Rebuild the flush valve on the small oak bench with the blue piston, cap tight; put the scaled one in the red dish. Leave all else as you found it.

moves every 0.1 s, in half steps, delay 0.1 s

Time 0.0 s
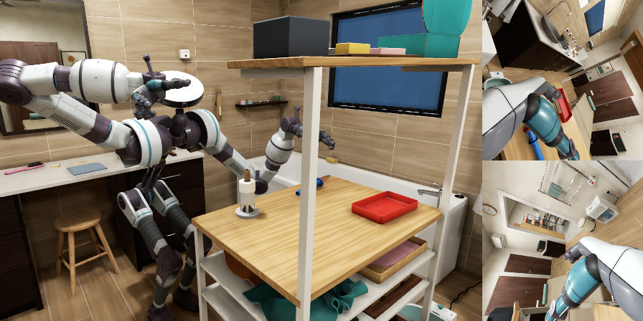C516 R451516466576495435442541429119t521486652i530630654m506630655e317508511 L586578599487507401405469510119t521513652i530370654m506370654e524666697

hold
R508510503506496495500
R518524505516488487500
R536544511529478476500
R554562520542468463500
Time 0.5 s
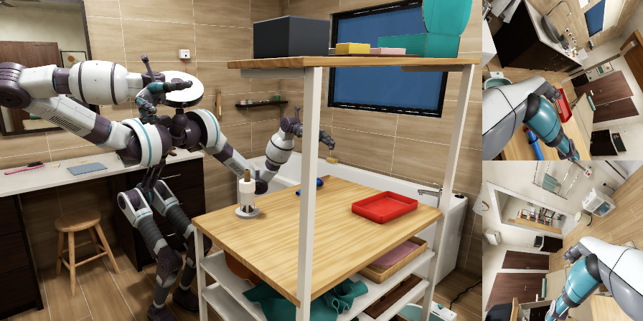C516 R455521467581494441453554430119t521486652i530630654m506630655e316513507 L586578599487507401405469510119t521513652i530370654m506370654e524666697

R568566539557458452500
R577560558567450442500
R574538573573446436500
R564516580574446435500
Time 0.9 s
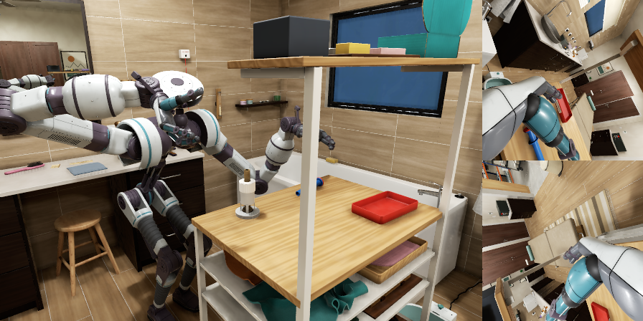C516 R471533480591480464503591458119t521486652i530630654m506630654e315536493 L586578599487507401405469510119t521513652i530370654m506370654e524666697

R548488582573446433500
R531464582571444432500
R508442576569442431500
R486426566569444431500
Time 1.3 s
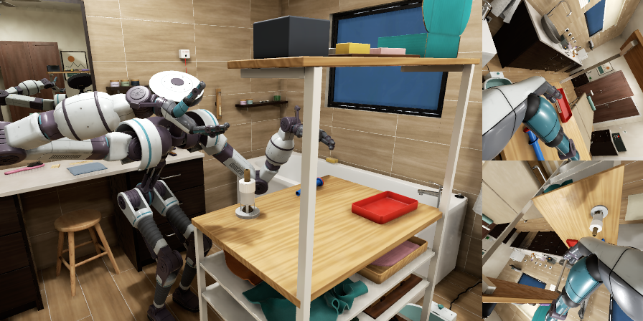C516 R478525497584450479553582519119t521486652i530630654m506630654e313559487 L586578599487507401405469510119t521513652i530370654m506370654e524666697

R462416552568444430500
R442406538563444429500
R424408518558448430500
R416416505551452436500
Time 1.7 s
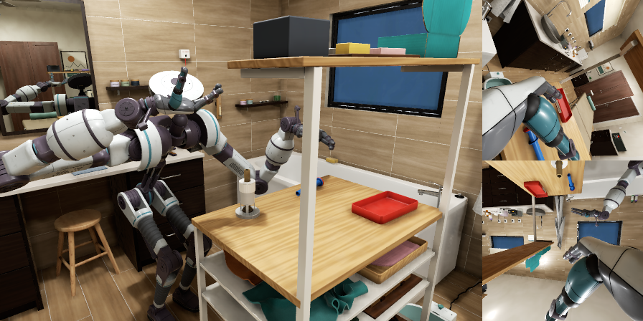C516 R465505504560424475564528571119t521486652i530630654m506630654e310580487 L586578599487507401405469510119t521513652i530370654m506370654e524666697

R408426492545456439500
R398434478542458439500
R390444466541462441500
R387456456540464442500
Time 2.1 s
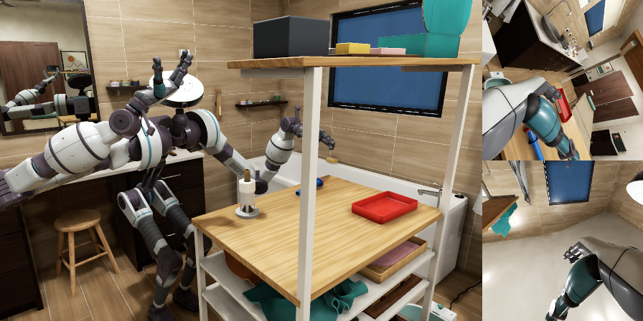C516 R443490500535415462541477589119t521486652i530630654m506630654e311595488 L586578599487507401405469510119t521513652i530370654m506370654e524666697

R385468448537466443500
R384478442534468443500
R386490436533470445500
R388500433532472447500
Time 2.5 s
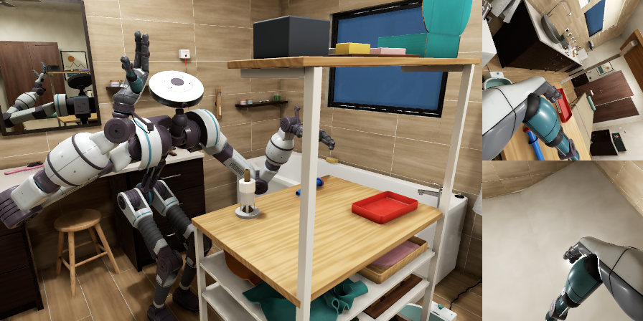C516 R418485487514418445503445583119t521486652i530630654m506630654e314611489 L586578599487507401405469510119t521513652i530370654m506370654e524666697

R391510430532474447500e537572503
R395522427532476447500e542568502
R397532427532478447500e547570503
R403542426532478447500e557570503
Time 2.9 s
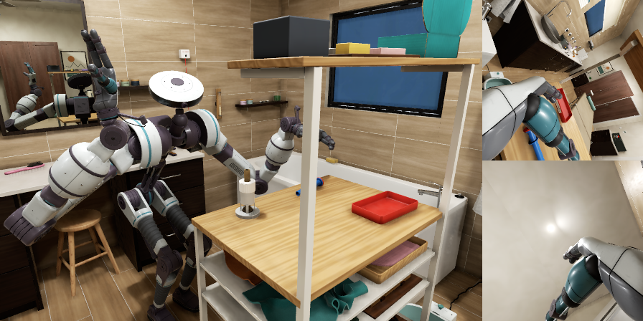C516 R395490471498431428466433566119t521486652i530630654m506630654e323627490 L586578599487507401405469510119t521513652i530370654m506370654e524666697

R409552425531478444500e562568502
R415564427533480445500e568566503
R421574428533482445500e573564504
R428582431533482445500e578560503
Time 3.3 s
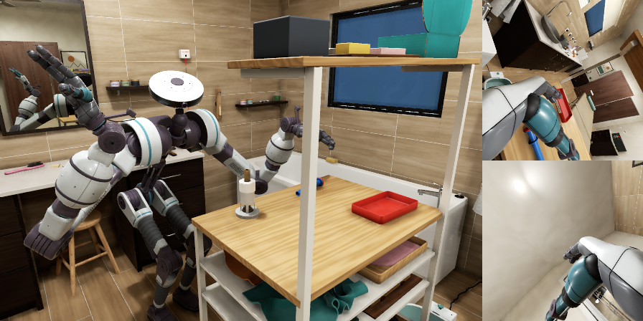C516 R376503454488452413431440542119t521486652i530630654m506630654e336642492 L586578599487507401405469510119t521513652i530370654m506370654e523666697

R438592435535484446500e585554503
R449600440536484445500e594550501
R460608446539486444500e599542500
R471614454540486445500e604536501
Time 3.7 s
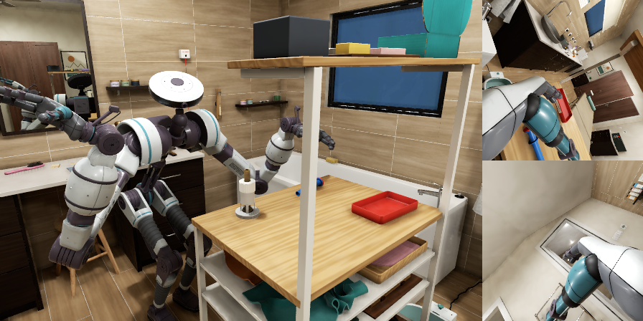C516 R364526441487481403408465519119t521486652i530630654m506630654e354654494 L586578599487507401405469510119t521513652i530370654m506370654e524666697

R483612464538488448500e601528502
R493600475535490453500e599520500
R500580486529492464500e613514502
R505556493521496476500e616510505
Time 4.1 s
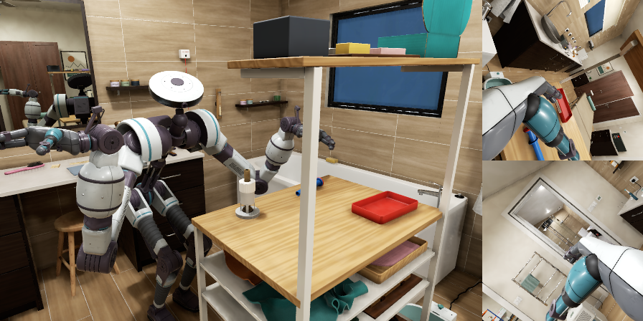C516 R362548435494508400400494505119t521486652i530630654m506630654e376660495 L585578599487507401405469510119t521513652i530370654m506370654e524666697

R504534498513498485500e587504504
R501514498e540498501
hold
hold
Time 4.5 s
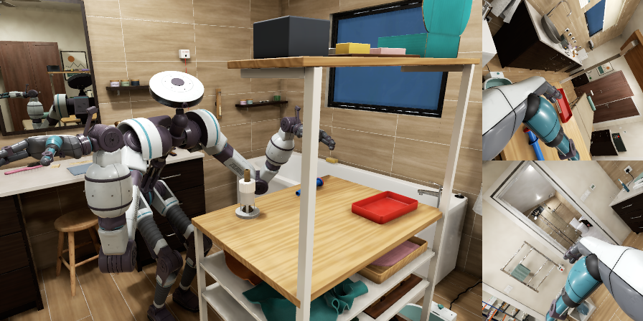C516 R363552434496514401400500504119t521486652i530630654m506630654e387660496 L586578599487507401405469510119t521513652i530370654m506370654e524666697

hold
R517492497500496500500t500503501i500497501m500496500 L481506482t500497501i500503501m500503500
R535482492499490502500t500506501i500493501m500493500 L456510462501504498500t500494501i500507501m500507500
R556470485495482504500t500510501i500490501m500490500 L432516441505510493500t500490501i500510501m500510500
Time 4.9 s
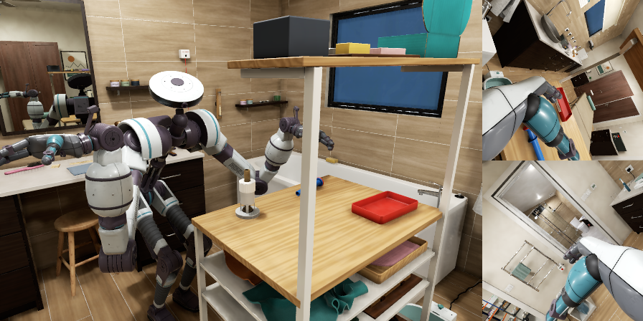C516 R367551434499514401400500501117t521489653i530626655m506627654e389659495 L581579595486507401405469511117t522511653i530374655m506373654e523667696

R576460482494474505500t500511501i500490500m500489500e522476481 L419518427508518488500t500489501i500510500m500511500
R592450486494468505500t500503501i500499500m500499500e528468478 L412520420510524485500t500489500i500510500m500511500
R602444490493466507500t500511501i500494501m500497500e535464478 L410520419512530482500t500498500i500501500m500501500
R606442498491466506500t500501500i500498500m500498500e539462478 L412522420512532482500t500490501i500506501m500503500
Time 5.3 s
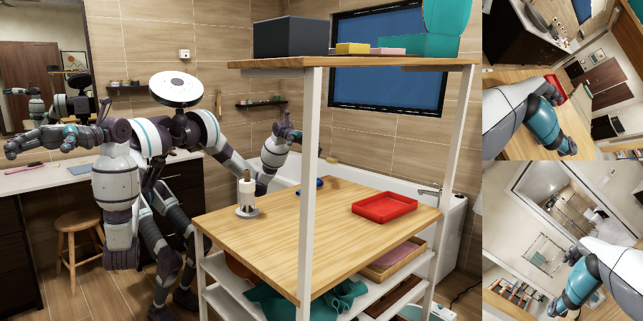C516 R386540431519510402402495480101t522498654i530619655m506620654e395652491 L562584578472517406406478524093t522498654i530386655m506385654e524667692

R605442502491464506500m500495500e539462478 L412522420511532481500t499500500i500501500m500502500
R604442508492464509500i500502499m500499500e539462478 L411524417509532480500t500497500i500503500m500505500
R601442516490464510500t500508500i500496500m500497500e540460481 L411524417509532477500i500501499
R602442524490464510500t500499499i500499500m500499500e540460484 L411526417508532478500t500496500i500502500
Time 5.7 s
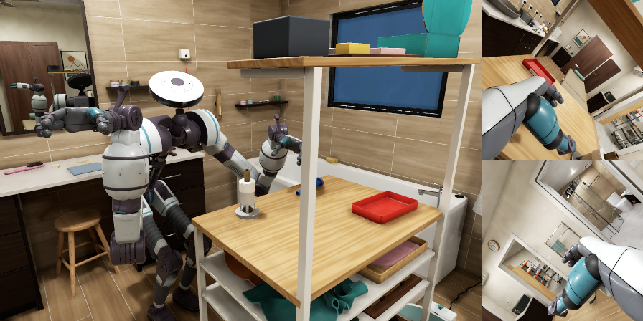C516 R409528433542506409410487458095t522501654i530616655m506616654e404644486 L543590561455530416411489544088t521496654i530388655m506388654e527666684

R601442530490466510500t500500499i500499500e541458487 L411528417505530479500t500486500i500508500m500505500
R599444536490466510500e542460488 L416532418504526481500t500500499i500501500m500501500
R597448543490466510500e542460488 L421534424503520485500t500498500i500503500m500502500
R597450550491466513500e544458489 L438532438503512492500t500508500i500496500m500498500
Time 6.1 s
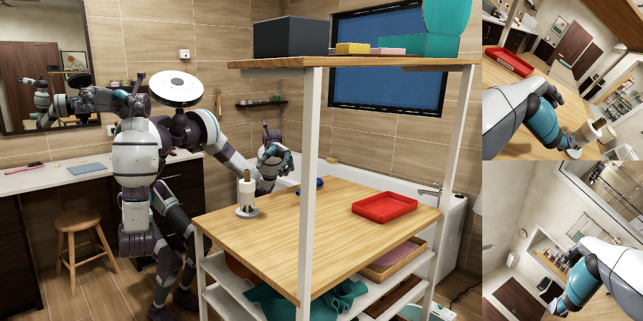C516 R431516441561505421424478439094t521501653i530615655m506615654e413634483 L524597544445540427420499560079t521491653i530392655m506390654e528667672

R596452554490466515500e543458493 L459526457
R594454560490466515500e544458496 L480514479
R593460566490466515500e544458499 L493504495498500499500
R592466571490466518500e546458500 L500500500
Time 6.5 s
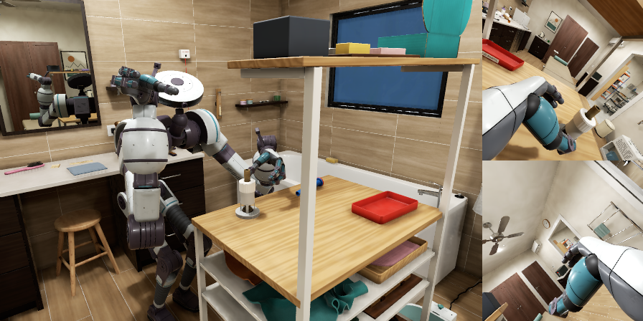C516 R452507454577508437443465426094t521501653i530615655m506615654e422625482 L519601538444541428421500562086t521495654i530389655m506389654e526669668

R593470574492466519500e548458501
R592474578492468519500e547458506
R590480584491468520500e548460508
R587488589490468522500e547460513
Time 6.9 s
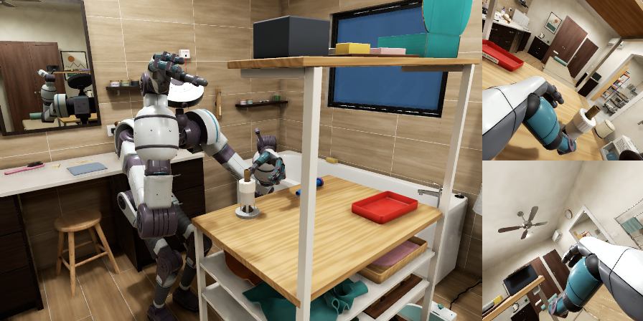C516 R472502471588517455467454418094t521501653i530615655m506615654e432615483 L519601538444541428421500562086t521495654i530389655m506389654e526669668

R587494592490468525500e549464514
R587504592492468526500e549464517
R585512595492468529500e548468518
R582522596493470532500e548470521
